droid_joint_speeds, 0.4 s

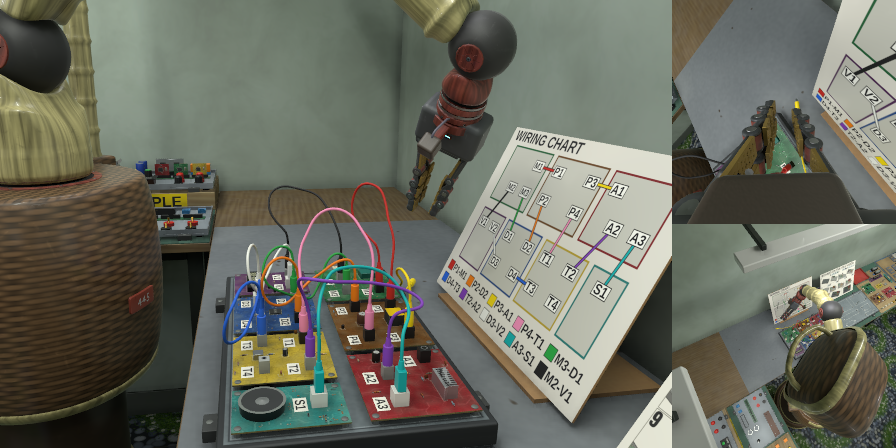R joints -3 28 37 67 34 68 -91, 627 173 970, -25 51 -82, 91 -16 -38, 21. Torso joints 260. Base. Camera 711 -701 1160, -25 93 -26, 96 26 1

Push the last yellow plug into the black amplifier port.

[-0.07, 0.24, 0.16, -0.09, 0.10, -0.33, -0.38, 0.84, 0.000, 0.000, 0.000, 0.000]
